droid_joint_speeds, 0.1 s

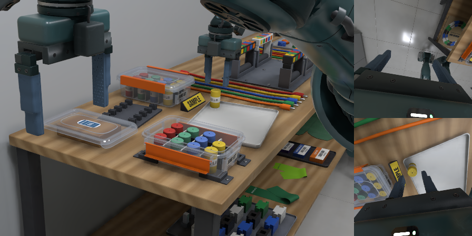R joints 107 49 -121 76 -74 75 -69, 538 -363 834, 0 1 -100, -100 0 0, 44. L joints -19 119 28 104 118 -89 26, 397 380 1000, 0 0 -100, 0 -100 0, 110. Torso joints 281. Base. Camera 3 802 1213, 46 -81 -36, -86 -50 4

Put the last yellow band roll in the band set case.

[-0.04, -0.02, 0.02, -0.08, 0.05, 0.02, -0.08, 0.57, -0.01, 0.01, 0.00, 0.00, 0.00, 0.00, 0.00, 0.00, 0.000, 0.000, 0.000, 0.00]
